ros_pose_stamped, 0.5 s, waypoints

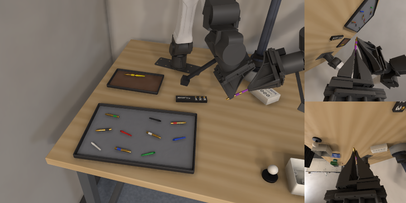R 317 -45 916, -20 51 -84, -84 -53 -12, 5. L 283 9 936, 33 -87 -38, 60 -12 79, 3. Camera 958 12 1398, -69 -33 -64, -43 90 0
right_pose: {position: {x: 0.3172, y: -0.0451, z: 0.9156}, orientation: {x: -0.847, y: 0.447, z: 0.218, w: 0.187}}
right_gripper: {position: 0.0055}
left_pose: {position: {x: 0.2834, y: 0.0085, z: 0.9357}, orientation: {x: 0.745, y: 0.365, z: -0.051, w: 0.556}}
left_gripper: {position: 0.0034}

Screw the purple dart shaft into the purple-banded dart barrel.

right_pose: {position: {x: 0.3175, y: -0.0451, z: 0.9156}, orientation: {x: -0.848, y: 0.447, z: 0.217, w: 0.187}}
right_gripper: {position: 0.0006}
left_pose: {position: {x: 0.2839, y: 0.0086, z: 0.9359}, orientation: {x: 0.862, y: 0.060, z: 0.135, w: 0.485}}
left_gripper: {position: 0.0000}
